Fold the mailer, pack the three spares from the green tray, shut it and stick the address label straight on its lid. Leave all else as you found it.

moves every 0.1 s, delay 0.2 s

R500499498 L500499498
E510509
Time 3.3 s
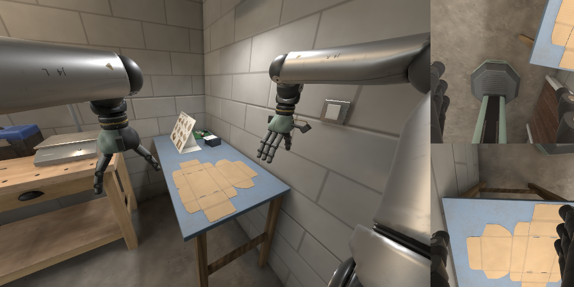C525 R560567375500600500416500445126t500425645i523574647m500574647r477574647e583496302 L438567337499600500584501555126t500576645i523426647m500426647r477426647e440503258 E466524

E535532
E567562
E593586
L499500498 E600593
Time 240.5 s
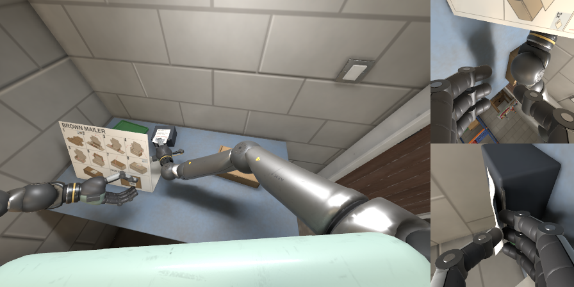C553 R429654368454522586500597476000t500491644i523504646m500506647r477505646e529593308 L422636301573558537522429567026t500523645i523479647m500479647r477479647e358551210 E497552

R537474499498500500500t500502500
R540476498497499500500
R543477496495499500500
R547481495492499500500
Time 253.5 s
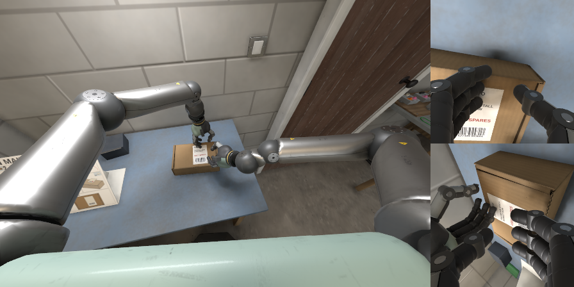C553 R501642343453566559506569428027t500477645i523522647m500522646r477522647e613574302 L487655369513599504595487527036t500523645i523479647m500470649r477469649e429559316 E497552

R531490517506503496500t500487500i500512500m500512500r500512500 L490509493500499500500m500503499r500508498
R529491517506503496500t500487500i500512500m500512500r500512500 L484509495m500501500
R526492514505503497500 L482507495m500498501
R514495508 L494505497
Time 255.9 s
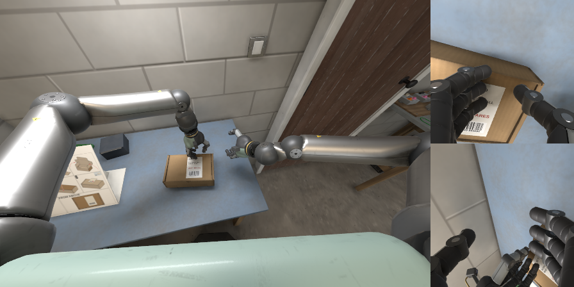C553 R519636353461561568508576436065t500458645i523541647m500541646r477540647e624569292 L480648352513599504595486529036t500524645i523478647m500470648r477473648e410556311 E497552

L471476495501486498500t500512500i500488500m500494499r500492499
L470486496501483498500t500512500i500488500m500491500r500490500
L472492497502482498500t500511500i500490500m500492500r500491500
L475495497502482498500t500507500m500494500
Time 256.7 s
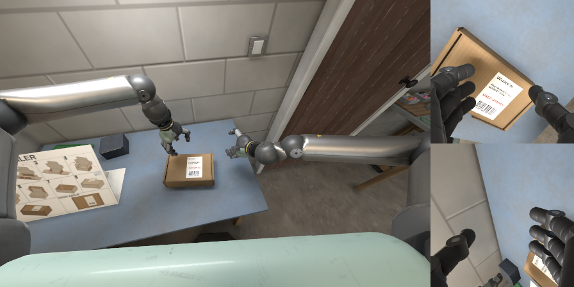C553 R519636353461561568508576436065t500458645i523541647m500541646r477540647e624568293 L458634350514598515572479567065t500542645i523459647m500459647r477460647e388548298 E497552

L477495497502483498500
L486497498501490499500
hold
hold
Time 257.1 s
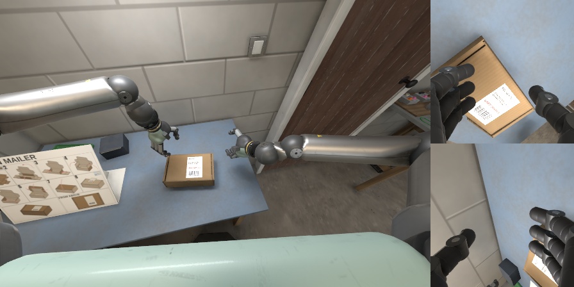C553 R519635354461561568508576436065t500458645i523541647m500541646r477540647e624568293 L449633349513597520553476581066t500542645i523459647m500459647r477459647e381549292 E497552

hold
hold
hold
R500498498
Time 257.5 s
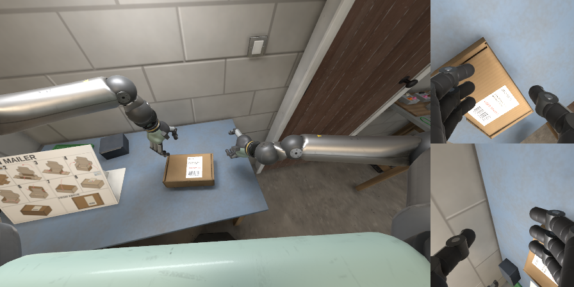C553 R519636353461561568508576436065t500458645i523541647m500541646r477540647e624569293 L449633349513597520553476581066t500542645i523459647m500459647r477459647e381549292 E497552

R500498497
hold
hold
hold
R485502498496498496500t500503500i500497500m500497500r500497500 L500508492503503498500t500497500i500503500m500503500r500503500
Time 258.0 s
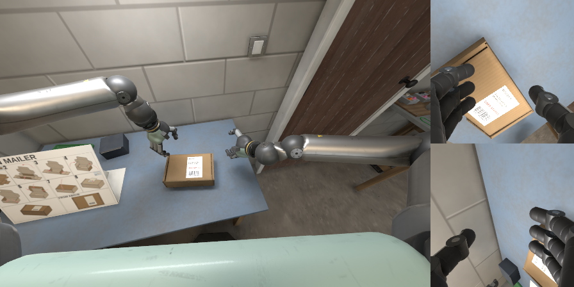C553 R519635353461561568508576436065t500458645i523541647m500541646r477540647e624568293 L449633349513597520554476581066t500542645i523459647m500459647r477459647e381549292 E497552

R469505498492496491500t500506500i500494500m500494500r500494500e460489543 L500517485506505495500t500494500i500506500m500506500r500506500
R460505499489494488500t500509500i500490500m500490500r500490500e443485550 L499521482506506494500t500490500i500510500m500509500r500509500
R457506499488494487500t500511500i500489500m500489500r500489500e436485548 L499521482506507494500t500488500i500511500m500511500r500511500
R457506499487494487500t500512500i500488500m500488500r500488500 L501521481507507494500t500488500i500512500m500512500r500512500
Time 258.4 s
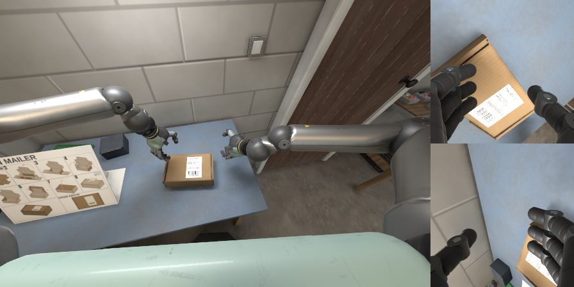C553 R506638352465574558522566428053t500463645i523534647m500534647r477534647e610565306 L449640344521594526557467575054t500536645i523466647m500465647r477465647e375554286 E497552

R459506498487494487500t500512500i500489500m500489500r500489500 L502520482507507495500t500488500i500512500m500512500r500512500
R459506497488494487500t500509498i500495499m500496499r500495499 L502519484506506496500t500491498i500505499m500505499r500505499
R460509497488494487500t500502500i500499500m500499500r500499500 L501518488504504496500t500499500i500501500
R463514497491496490500t500502500i500498500m500498500r500498500 L501516493t500498500i500502500m500503500r500502500
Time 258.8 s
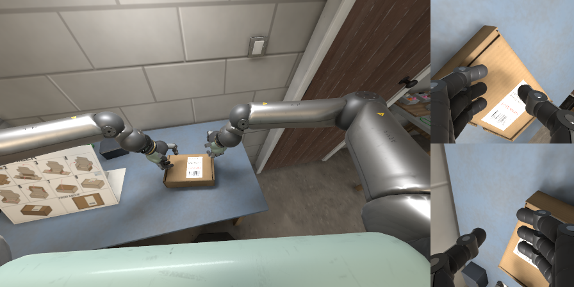C553 R491641352474587542537549421032t500474645i523524647m500524646r477524647e582560321 L450648338529591531561458567032t500525645i523476647m500476647r477476647e369560277 E497552

R469521495494497494500t500507498i500496499m500497499r500496499 L501515497501501499500t500491498i500506499m500506499r500506499
R480524495t500519493i500490497m500490498r500489497 L502513499t500479492i500512497m500512497r500512497
R488521496t500501500i500499500m500499500r500499500 L503512499t500499500i500501500m500501500r500501500
R494518497t500505499i500497500m500497500r500497500 L503507500t500505502
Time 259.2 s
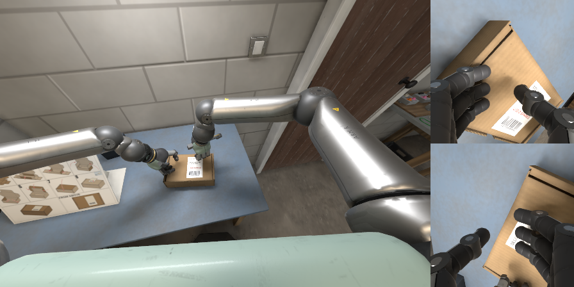C553 R477649350482593532546537419023t500480643i523520646m500521645r477520646e562563323 L450655336531589532562455565019t500518643i523481646m500481646r477481646e368564274 E497552

R498513498t500492503i500504501m500503501r500504501 Li500493503m500494502
R500507499i500502501r500503501 Li500492503m500493502r500494502
R501502500m500502501 Li500491503m500493503r500494502
Li500490503m500492503r500493502
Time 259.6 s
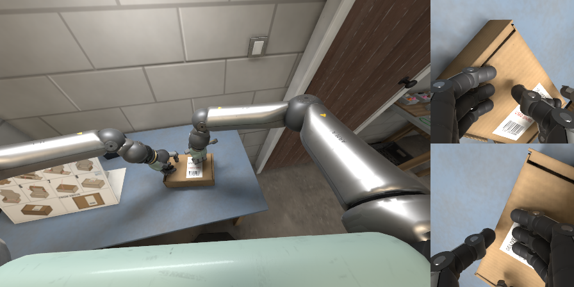C553 R475655350482593532546537419021t500480644i523519646m500519645r477519646e559567323 L450655337531589533561455564021t500521645i523484645m500483645r477483645e368565275 E497552

Ri500503501 Li500490503m500491503r500493502
R501501499m500502501r500503501 Li500489503r500492502
R501502493m500503501 L500506498i500489503m500491503
R501503486i500504502m500503502 L500508498i500488503m500490503r500492502e502500503
R502503480r500504501 Lm500490503r500492503
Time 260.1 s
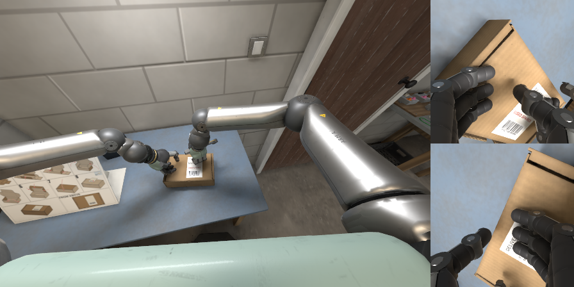C553 R475655350482593533546537419024t500478645i523519646m500520646r477520646e559567323 L450655337531589533561454564023t500522645i523482645m500482646r477481646e368564276 E497552

R502502477i500505502m500504502 Li500487504m500489503r500491503
R502502476r500504501
R502502475i500506501m500505501r500504501 Li500486504m500488504
R502502475i500506501m500506501 Li500486504r500490503
